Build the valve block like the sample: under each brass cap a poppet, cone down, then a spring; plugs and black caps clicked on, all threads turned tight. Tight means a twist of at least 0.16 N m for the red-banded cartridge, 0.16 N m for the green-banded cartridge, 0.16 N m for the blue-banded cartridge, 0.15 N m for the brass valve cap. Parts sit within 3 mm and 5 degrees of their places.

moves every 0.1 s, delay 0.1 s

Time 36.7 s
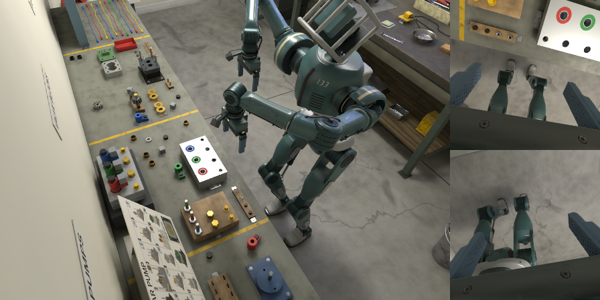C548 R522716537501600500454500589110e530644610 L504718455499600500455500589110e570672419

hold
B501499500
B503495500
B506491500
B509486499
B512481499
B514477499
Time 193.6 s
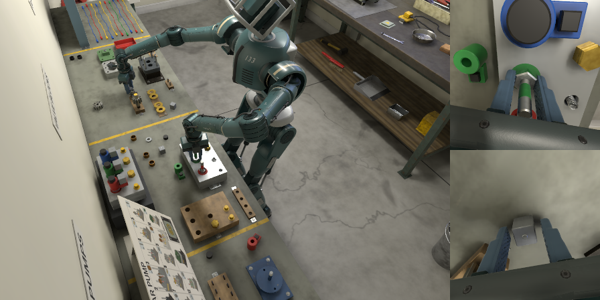C548 R365787614500600500512500599042e435715635 L464774480499600499599501513026e520686440

L500500500500558498500
L500500500500557498500e498500501
L500500500500557499500
L500500500500558499500e500500500
L500500500500558499500
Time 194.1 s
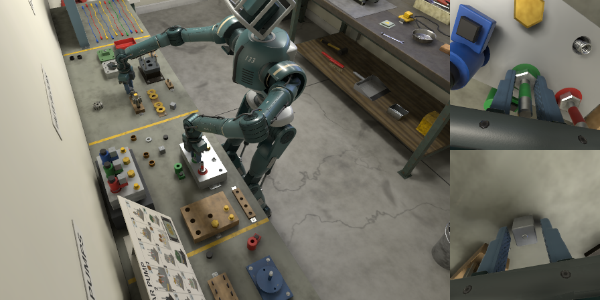C548 R365787614500600500512500599042e435715635 L465774480499600499558500419026e520687440

L500500500500558499500e498501501
L500500500500558499500
L500500500500545499500
L500500500500522499500
hold
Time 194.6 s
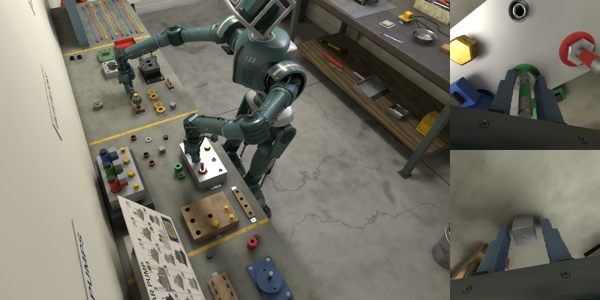C548 R365787614500600500512500599042e435715635 L465774480499600500461499408026e521688440

hold
L500500500500500499512
hold
hold
hold
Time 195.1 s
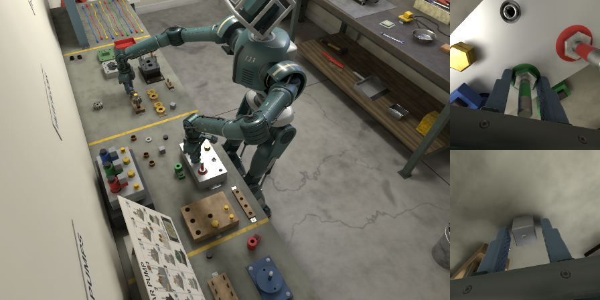C548 R365787614500600500512500599042e435715635 L464774480499600500456499410038e521688440

L500500500500496500500e498496502
L500500500500478500500
L500500500500459500500
L500500500499450500500
L500500500499448500500e497497502
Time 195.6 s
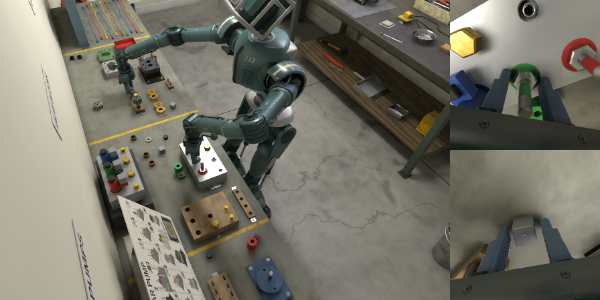C548 R365787614500600500512500599042e435715635 L464774480499600500487500401038e520687440

L500500501500448500500
L500500500500448500500
L501500500500448500500e499499501
L500500500500448500500
L500500501499448500500
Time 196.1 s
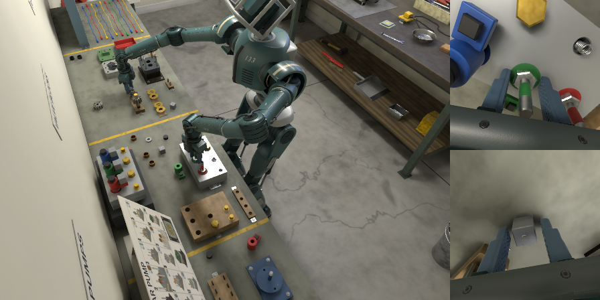C548 R365787614500600500512500599042e435715635 L465774480500600500575500434038e520687440

L500500500499448500500e499498501
L500500500500448500500
L500499500500448500500
L500500500499448500500e499497501
L500500500499449500500
